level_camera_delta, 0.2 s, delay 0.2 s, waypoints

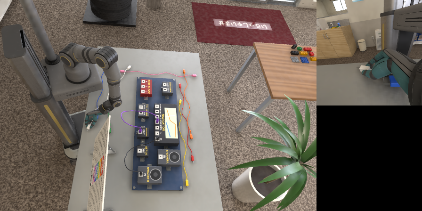R -282 1174 545, -23 60 -77, -96 0 28, 3, tips 13 28 104, 13 50 105, 5 37 57. Base. Camera 1184, 9 85 52, 99 -11 0

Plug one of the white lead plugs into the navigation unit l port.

R512440505500501500497t500510497i502489496m500501495 B500501500
